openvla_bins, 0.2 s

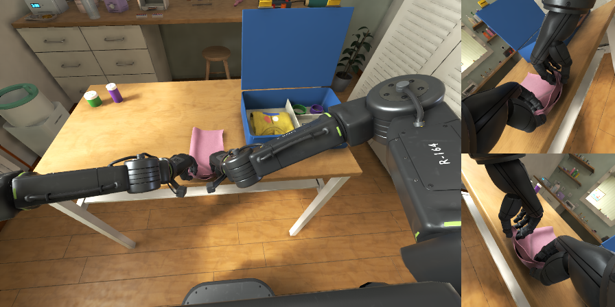R -42 63 603, -9 57 81, -46 -75 48, 2, tips 13 34 103, 18 48 105, 4 49 105, -10 44 103, -23 46 92. L -122 69 599, 9 55 83, -38 79 -48, 2, tips 13 -34 103, 18 -48 104, 3 -50 105, -11 -46 102, -23 -47 92. Base. Camera 540, 0 -62 -79

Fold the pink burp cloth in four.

128 119 123 127 128 127 0 128 128 128 128 128 128 128 128 128 128 128 128 128 128 128 128 118 123 127 127 129 3 128 128 128 128 128 128 128 128 128 128 129 128 128 128 128 128 128 128
